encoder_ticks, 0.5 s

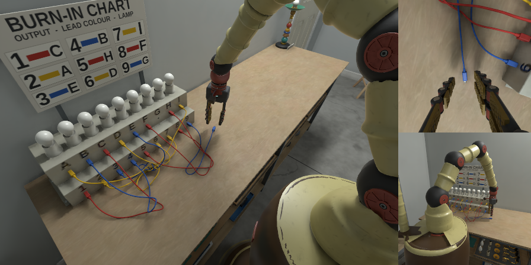R joints 41 34 25 87 1 34 43, 495 -400 74, 1 0 -100, 100 9 1, 44. Torso joints 221. Base. Camera 279 290 688, 28 -66 -70, -91 -41 2
2515,2433,2330,3033,2056,2436,2543,44,221,0,0,2048

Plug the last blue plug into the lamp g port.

2512,2481,2351,3012,2054,2386,2521,22,221,0,0,2048
